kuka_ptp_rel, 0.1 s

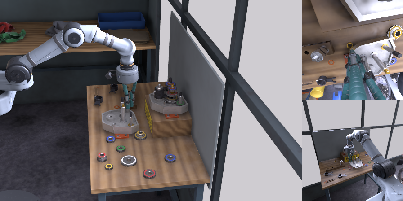R joints 12 -15 51 65 -20 72 -51, 694 -15 72, 4 0 -100, 55 -84 2, 11. Torso joints 760. Base. Camera 519 -1633 1020, 15 86 -49, 99 -16 2

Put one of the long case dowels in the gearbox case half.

PTP_REL {A1 -0.01, A2 0.02, A3 0.07, A4 -0.07, A5 -0.01, A6 0.01, A7 -0.03}
GRIP(21.7)
